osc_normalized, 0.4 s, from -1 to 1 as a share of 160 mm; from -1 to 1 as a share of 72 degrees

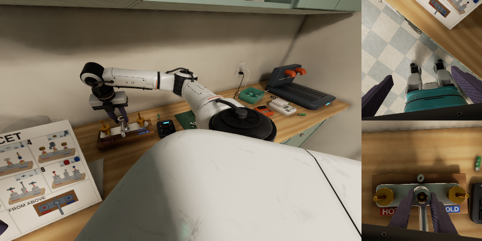R 526 -430 113, 15 -25 -96, -86 -52 0, 35. L 304 29 324, 0 0 -100, 0 -100 0, 128. Base. Head -71 39. Camera 97 -81 494, 25 -73 -63, -95 -32 0

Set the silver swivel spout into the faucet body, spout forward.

[0.001, -0.003, -0.085, 0.000, 0.000, 0.000, 1.00, 0.000, 0.000, 0.000, 0.000, 0.000, 0.000, -1.00, 0.000, 0.000, 0.000, 0.000, 0.000]
